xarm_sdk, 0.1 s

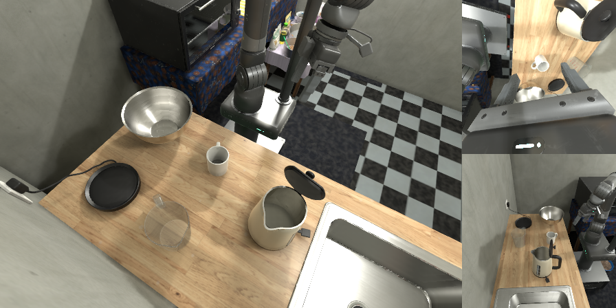R 370 263 374, 26 -10 -96, 85 50 18, 86. Camera 874 326 772, -48 -24 -84, -50 86 5
arm.set_servo_cartesian([370.4, 263.3, 373.9, 169.2, 12.5, 117.9])
arm.set_gripper_position(665)

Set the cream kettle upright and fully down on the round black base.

arm.set_servo_cartesian([382.4, 285.0, 354.6, 164.1, 8.8, 99.9])
arm.set_gripper_position(634)
